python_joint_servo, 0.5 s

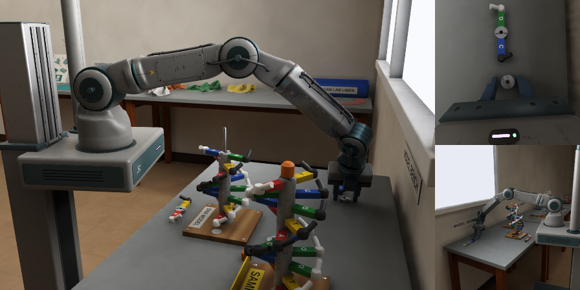R joints 2 72 -3 58 39 55 69, 735 64 797, 5 47 -88, 99 -11 0, 43. Torso joints 564. Base. Camera 489 -999 1253, -11 95 -28, 99 11 -1
arm.servo_j([0.037, 1.265, -0.049, 1.013, 0.677, 0.954, 1.202])
arm.gripper.move(0.043)
torso.move(0.564)
base.move(0.000, 0.000, 0.000)

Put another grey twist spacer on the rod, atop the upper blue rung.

arm.servo_j([0.037, 1.265, -0.049, 1.014, 0.677, 0.952, 1.201])
arm.gripper.move(0.000)
